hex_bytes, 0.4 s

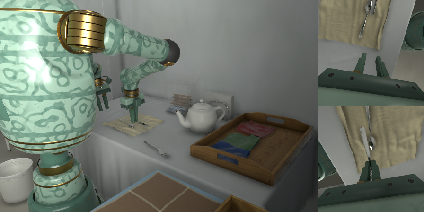R -139 439 1147, 1 100 6, 69 -5 72, 6. L -311 416 1278, 18 97 -16, -69 1 -73, 28. Base. Camera 495, -1 31 95, 100 5 0

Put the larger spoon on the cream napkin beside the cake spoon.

A4784681080C80F804F38800800800800800800BDD800800800
